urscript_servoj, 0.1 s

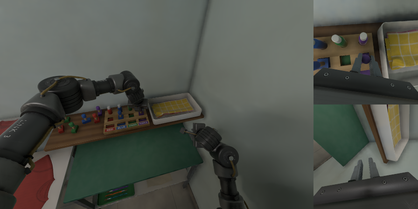R joints 11 2 -4 124 -40 -94 137, 533 -205 1085, 67 -4 -74, 74 -3 67, 18. L joints 88 11 -99 71 -66 -20 143, 694 104 1111, 45 -1 -89, -7 -100 -2, 22. Torso joints 941. Base. Head 0 41. Camera 133 0 1644, 75 0 -66, 0 -100 0
servoj([0.1844, 0.0338, -0.0705, 2.1667, -0.7051, -1.6375, 2.3872]) # right
rq_move(212) # right
servoj([1.5439, 0.1974, -1.7354, 1.2346, -1.1457, -0.3576, 2.5008]) # left
rq_move(205) # left
set_torso([0.941])
set_base([0.000, 0.000, 0.0000])
set_head([0.0014, 0.7218])

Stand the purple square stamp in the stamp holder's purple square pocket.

servoj([0.1845, 0.0325, -0.0695, 2.1676, -0.7045, -1.6387, 2.3850]) # right
servoj([1.5407, 0.1955, -1.7362, 1.2283, -1.1451, -0.3525, 2.4971]) # left
rq_move(168) # left
set_base([0.000, 0.000, 0.0001])
